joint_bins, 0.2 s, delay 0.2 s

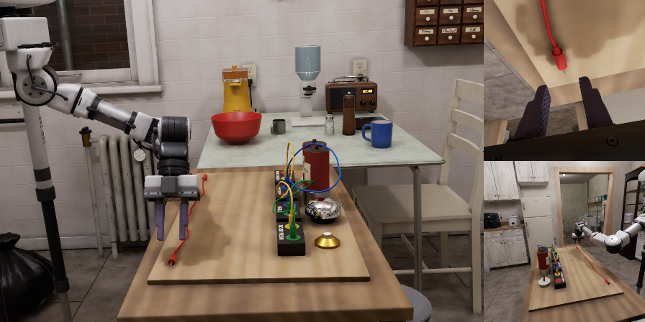R joints -23 61 78 102 -69 -76 -168, 697 -346 73, 5 -51 -86, 99 11 0, 34. Torso joints 627. Camera 1022 -1301 496, -17 95 -26, 99 16 -4

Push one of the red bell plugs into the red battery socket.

128 127 129 127 129 129 129 79 128
